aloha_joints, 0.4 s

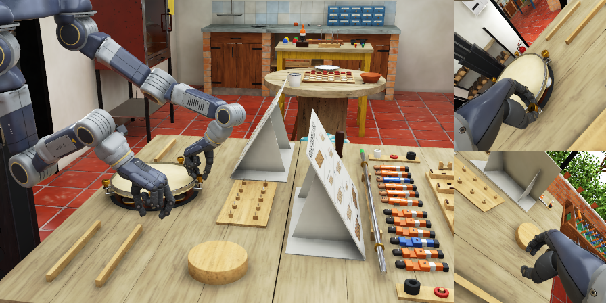R joints -23 12 44 107 9 -83 -27, 471 -262 132, 0 0 -100, 99 10 0, 31, tips 15 24 125, 23 70 125, 6 70 125, -10 40 66, -21 39 60. L joints 1 58 -56 32 53 -115 -168, 486 129 70, 0 0 -100, 96 -27 0, 13, tips 14 -32 124, 24 -59 125, 7 -61 125, -10 -43 56, -22 -42 51. Torso joints 709. Base. Camera 858 -1280 654, -19 93 -33, 98 19 -1
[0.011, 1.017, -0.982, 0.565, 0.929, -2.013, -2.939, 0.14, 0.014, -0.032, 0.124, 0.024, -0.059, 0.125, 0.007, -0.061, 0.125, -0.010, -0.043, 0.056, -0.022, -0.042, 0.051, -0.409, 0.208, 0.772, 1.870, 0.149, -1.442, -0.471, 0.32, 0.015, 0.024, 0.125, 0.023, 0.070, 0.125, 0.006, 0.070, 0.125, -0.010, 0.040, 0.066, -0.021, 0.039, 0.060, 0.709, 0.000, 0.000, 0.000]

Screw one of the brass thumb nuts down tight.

[0.027, 1.012, -0.927, 0.553, 0.953, -2.007, -2.828, 0.20, 0.014, -0.028, 0.124, 0.024, -0.063, 0.125, 0.006, -0.065, 0.125, -0.011, -0.042, 0.056, -0.022, -0.042, 0.051, -0.409, 0.208, 0.772, 1.869, 0.150, -1.441, -0.471, 0.32, 0.016, 0.024, 0.125, 0.023, 0.070, 0.125, 0.006, 0.070, 0.125, -0.010, 0.040, 0.066, -0.021, 0.039, 0.059, 0.710, 0.000, 0.000, 0.000]
